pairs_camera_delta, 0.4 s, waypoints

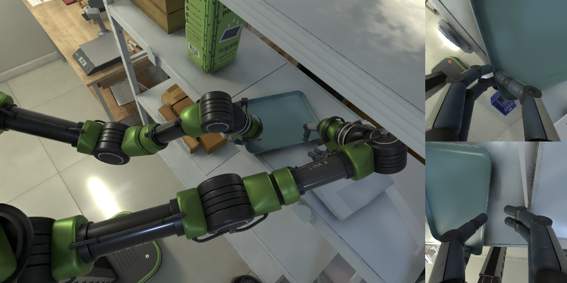R 289 11 730, -12 24 96, 48 86 -16, 28, tips 0 -23 145, 12 22 147, -12 22 147. L 95 -8 766, 7 23 97, 99 7 -9, 0, tips 0 6 143, 12 -14 146, -12 -3 146. Camera 1288, 7 -49 -87

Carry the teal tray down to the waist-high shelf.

R: position x=+0 y=+0 z=+0 grip=+1 thumb thumb_x=+0 thumb_y=+0 thumb_z=+0 index index_x=+0 index_y=+0 index_z=+0 middle middle_x=+0 middle_y=+0 middle_z=+0 | L: position x=+12 y=-51 z=+25 rotation rx=-0.8 ry=+6.0 rz=+11.0 thumb thumb_x=+0 thumb_y=-21 thumb_z=-13 index index_x=+0 index_y=+19 index_z=-9 middle middle_x=+0 middle_y=+21 middle_z=-12
